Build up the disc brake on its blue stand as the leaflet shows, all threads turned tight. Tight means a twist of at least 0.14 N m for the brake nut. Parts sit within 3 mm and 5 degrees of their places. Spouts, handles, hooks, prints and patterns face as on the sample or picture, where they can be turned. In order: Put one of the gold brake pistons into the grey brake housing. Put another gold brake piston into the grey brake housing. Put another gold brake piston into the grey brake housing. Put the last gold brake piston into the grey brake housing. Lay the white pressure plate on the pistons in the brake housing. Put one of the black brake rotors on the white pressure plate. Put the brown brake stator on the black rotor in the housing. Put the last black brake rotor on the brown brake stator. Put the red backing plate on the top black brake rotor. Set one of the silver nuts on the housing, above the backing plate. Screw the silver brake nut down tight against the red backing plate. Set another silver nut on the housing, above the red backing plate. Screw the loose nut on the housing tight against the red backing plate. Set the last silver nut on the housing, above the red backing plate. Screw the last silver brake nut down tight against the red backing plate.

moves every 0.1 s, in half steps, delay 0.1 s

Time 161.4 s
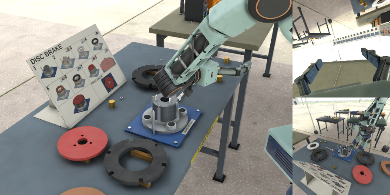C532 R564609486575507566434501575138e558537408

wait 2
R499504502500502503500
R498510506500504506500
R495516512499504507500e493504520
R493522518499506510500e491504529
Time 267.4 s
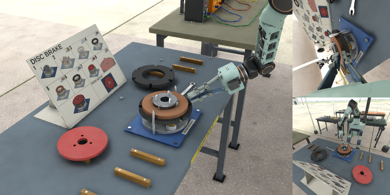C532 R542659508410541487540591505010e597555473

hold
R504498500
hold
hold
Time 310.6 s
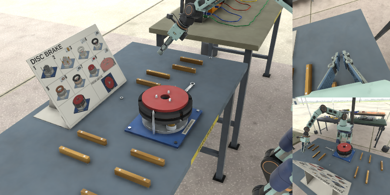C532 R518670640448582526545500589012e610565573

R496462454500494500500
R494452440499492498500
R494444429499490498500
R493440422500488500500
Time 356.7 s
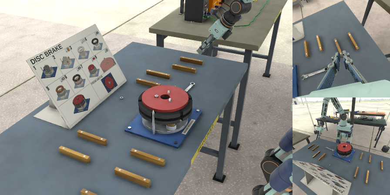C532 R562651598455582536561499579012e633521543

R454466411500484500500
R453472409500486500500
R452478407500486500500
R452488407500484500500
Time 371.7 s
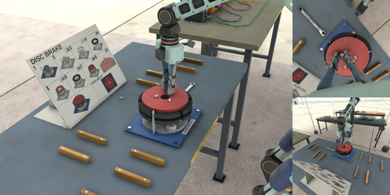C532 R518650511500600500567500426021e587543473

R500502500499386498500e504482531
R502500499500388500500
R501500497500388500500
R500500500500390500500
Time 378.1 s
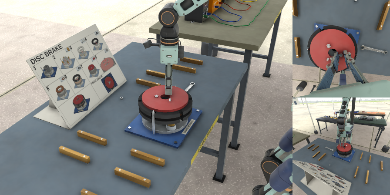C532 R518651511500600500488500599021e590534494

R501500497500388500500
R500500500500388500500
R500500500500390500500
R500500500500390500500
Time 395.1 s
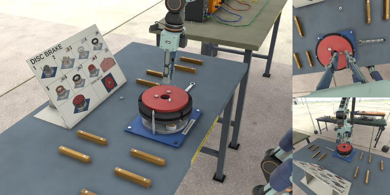C532 R518638514489599500538504592026e599526491

R461486540504474524500
R449494548504474524500
R438502554504474524500
R431518557504474524500e469522550
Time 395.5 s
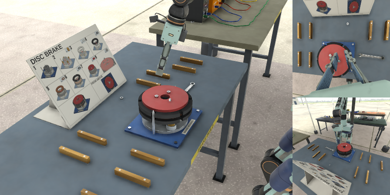C532 R510635522471596499518506598026e602524498

R427534559506476524500e461534558
R429554554504480520500e454544567
R436570549503484516500e452556570
R438578544502486514500e452564570
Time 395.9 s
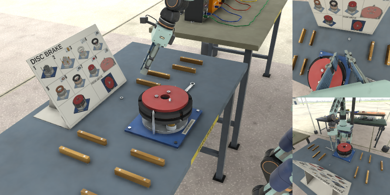C532 R494641534456590495499505600026e593531511

R439582541502488514500
R441584540502488514500
R443584539501488513500
R448574535502490510500
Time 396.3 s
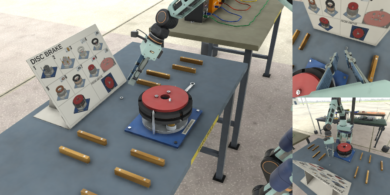C532 R480661544448585491487502599026e581551529

R454566526502492510500
R468550511
R480538504500498504500
R488520498
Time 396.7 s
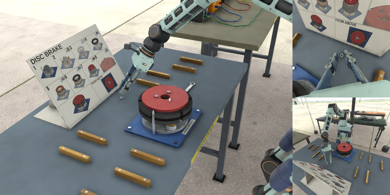C532 R471673549444582489482501598026e578562535

hold
hold
hold
R502506495502496499500
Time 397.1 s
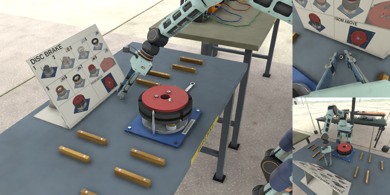C532 R470675549443582489482501598026e577565536

R503512492502494499496
R503516492500494500500
R501516497
R500510500
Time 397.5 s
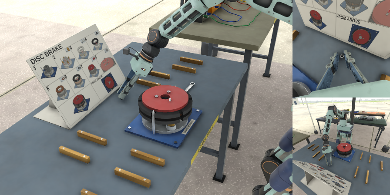C532 R470677548444582488478500598022e577566537

hold
hold
R500500500500500500487
hold
hold
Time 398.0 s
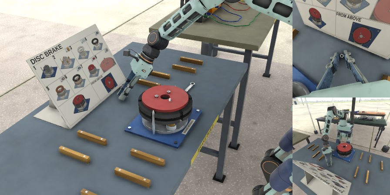C532 R471678548444582487478500598022e576567537

hold
hold
hold
R500496500500500500496
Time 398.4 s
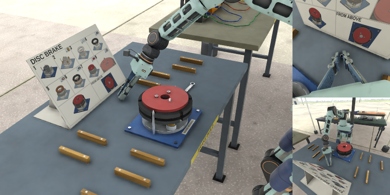C532 R471679548444582487478500598012e576567537

R500480500
R500464500
R502460499
R499466498
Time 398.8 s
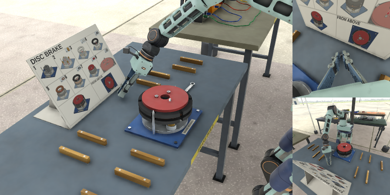C532 R470674548444582487478500598012e577564537

R500480500
hold
R500500500
hold
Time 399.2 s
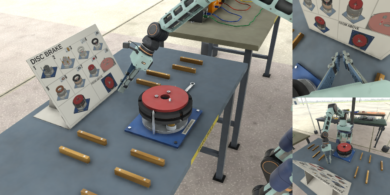C532 R471670548444582487478500598012e578561535

R502498499
R509488492
R518474481
R530460468
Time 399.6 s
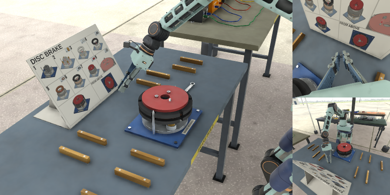C532 R472668546444582487478500598012e579560535

R541448459499498498500
R549438451e537424465
R552434448e544424460
R554432443501498497500
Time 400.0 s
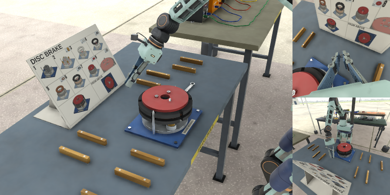C532 R481656537444582487478500597012e586546531

R555432440
R559440438499498498500
R563454434499496498500
R568472430
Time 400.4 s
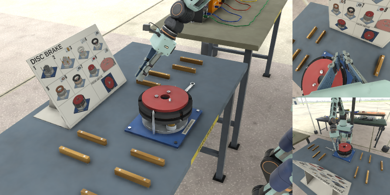C532 R494643524444582487476500597012e598530522

R570488425
R570500425499498498500
R569508427499496498500
R562510437
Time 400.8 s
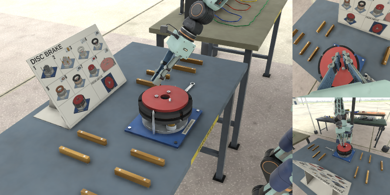C532 R509640508445582486475499597012e609521517

R553512445
R535518464500498500500
R516524482
R507518495497498499500
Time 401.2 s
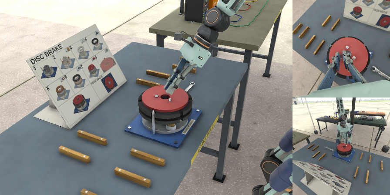C532 R519644498445582486474499596012e614519518

hold
hold
hold
hold
R501504497
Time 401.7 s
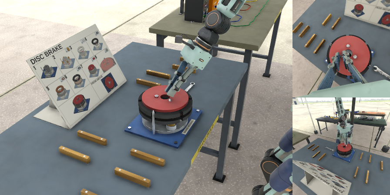C532 R519645498445582485473500596012e613520521

R504506494501500502500
R505508496
R501508497
R497508499
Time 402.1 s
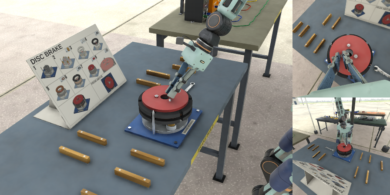C532 R520646497445582485473500596012e612521523

R496508500
R496506500
R497504499
R500504500e497504512
